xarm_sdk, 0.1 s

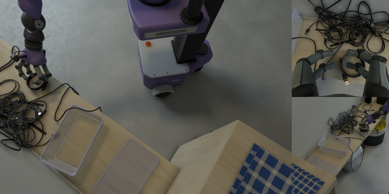R 629 248 86, 39 56 -73, 82 -57 0, 28, tips 18 -22 131, 18 22 131, -18 22 131, -18 -22 131. Camera 215 653 787, -7 -34 -94, -99 17 1
arm.set_servo_cartesian([629.0, 247.6, 86.3, -179.9, -42.9, 55.0])
arm.set_gripper_position(187)
arm.move_thumb(18.4, -21.9, 131.0)
arm.move_index(18.4, 21.9, 130.8)
arm.move_middle(-18.4, 21.9, 130.8)
arm.move_ring(-18.4, -21.9, 130.8)

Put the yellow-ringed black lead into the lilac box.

arm.set_servo_cartesian([631.4, 249.3, 79.9, -179.8, -42.9, 55.0])
arm.set_gripper_position(185)
arm.move_thumb(18.4, -21.7, 130.9)
arm.move_index(18.4, 21.7, 130.8)
arm.move_middle(-18.4, 21.7, 130.8)
arm.move_ring(-18.4, -21.7, 130.8)
